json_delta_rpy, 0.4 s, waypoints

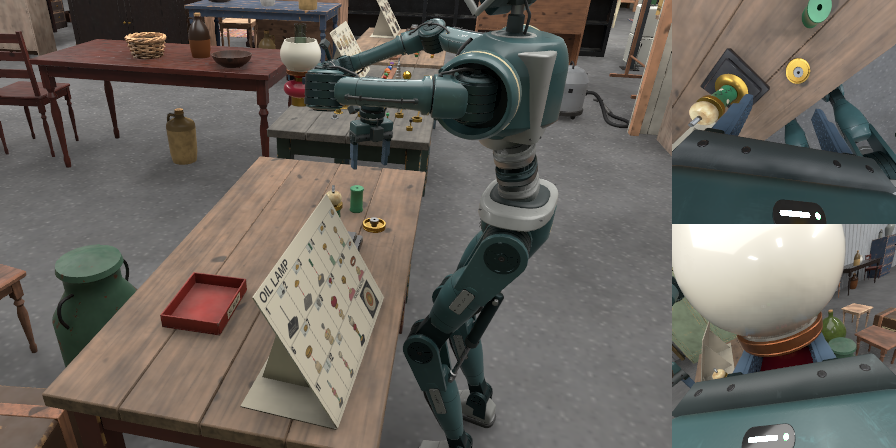R 656 -81 401, 27 96 -1, 96 -27 1, 53. L 362 31 226, 1 0 -100, -65 -76 -1, 83. Base. Camera -212 1355 805, 40 -78 -48, -89 -46 1

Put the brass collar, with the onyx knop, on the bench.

{"right": {"position": {"x": -0.3, "y": 0.5, "z": 1.7}, "rotation": {"roll": 0.1, "pitch": -0.1, "yaw": 0.0}, "grip": 0.45}, "left": {"position": {"x": 21.3, "y": 90.5, "z": 27.9}, "rotation": {"roll": 0.2, "pitch": 0.2, "yaw": 0.0}}}
